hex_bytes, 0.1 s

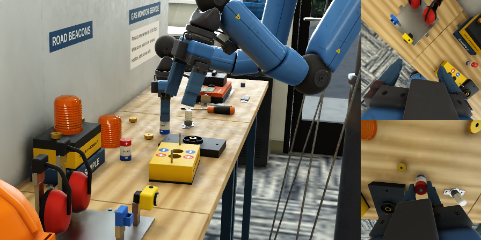R -35 512 1865, 0 100 0, -3 0 100, 32. L 8 304 1289, -29 95 -11, -36 0 93, 94. Base. Camera 1426, 1 27 96, 100 -3 0

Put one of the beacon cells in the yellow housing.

80878E7998017FA7C7BDB800800800800800800000800800800
